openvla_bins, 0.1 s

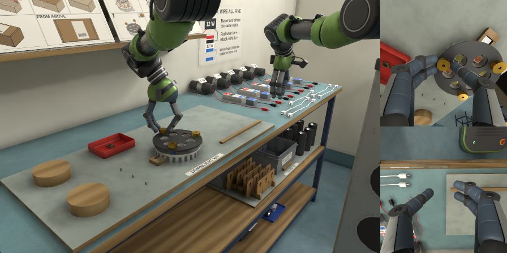R 326 -123 1080, 0 93 37, -59 30 -75, 36, tips 0 -27 146, 12 26 147, -12 26 147. L -84 3 912, -3 92 38, 97 11 -20, 22, tips 0 20 144, 12 -19 145, -12 -19 146. Base. Camera 425, 0 -93 -38

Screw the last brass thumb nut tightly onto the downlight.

128 128 128 128 128 128 74 128 128 128 128 128 128 128 128 128 128 128 128 128 88 113 42 128 128 128 128 128 128 128 128 128 128 128 128
